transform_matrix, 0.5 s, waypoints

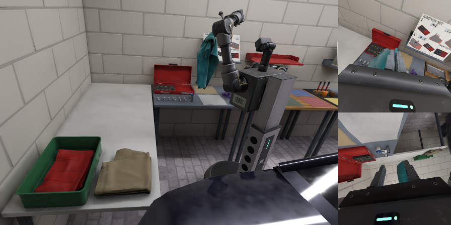R 493 -243 1027, 14 84 -53, -99 17 0, 50. L 522 87 1492, 87 -15 -47, -17 -99 -1, 4. Base. Camera -799 1340 1626, 74 -49 -46, -52 -85 7
right matrix: -0.090 -0.986 0.143 0.493 -0.520 0.169 0.837 -0.243 -0.849 0.001 -0.528 1.027; gripper: 0.050
left matrix: 0.461 -0.171 0.871 0.522 -0.085 -0.985 -0.148 0.087 0.883 -0.006 -0.469 1.492; gripper: 0.004
base: 0.000 0.000 0.000

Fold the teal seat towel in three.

right matrix: -0.091 -0.986 0.143 0.495 -0.519 0.169 0.838 -0.244 -0.850 0.002 -0.527 1.026
left matrix: 0.462 -0.168 0.871 0.524 -0.084 -0.986 -0.146 0.085 0.883 -0.006 -0.469 1.491; gripper: 0.003
base: 0.004 0.000 0.111
